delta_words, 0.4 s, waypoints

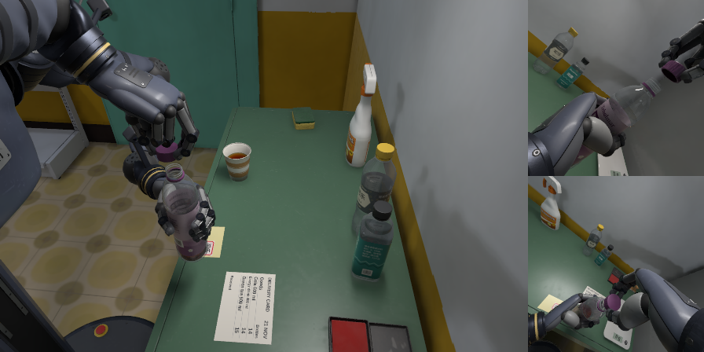R -148 303 426, 0 100 0, 100 0 -9, 24, tips 14 27 124, 24 65 125, 6 65 125, -10 43 55, -22 42 51. L -144 446 397, 10 1 -100, -99 7 -10, 24, tips 16 -28 122, 21 -70 124, 4 -63 123, -12 -66 121, -27 -75 109. Camera 1506, -1 65 76, 100 2 0

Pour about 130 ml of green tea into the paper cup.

R right 1 down 7 near 1 tipaway 1 close 15t503527491i497484495m500489495r500500500l500500500 L right 0 tipaway 0 close 15t502477493i500513498m500500500r500499500l500503500
